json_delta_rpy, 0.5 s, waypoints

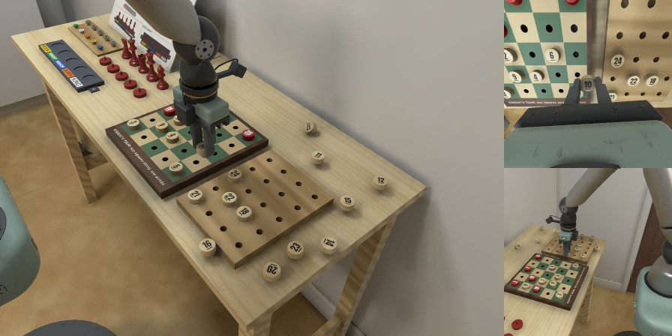R 482 -51 81, 0 0 -100, 9 -100 0, 27. Camera 159 -577 588, 48 56 -68, 78 -63 4

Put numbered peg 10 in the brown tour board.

{"arm": {"position": {"x": -49.5, "y": 68.2, "z": -11.3}, "rotation": {"roll": 0.1, "pitch": 0.1, "yaw": 0.0}, "grip": 0.00}}
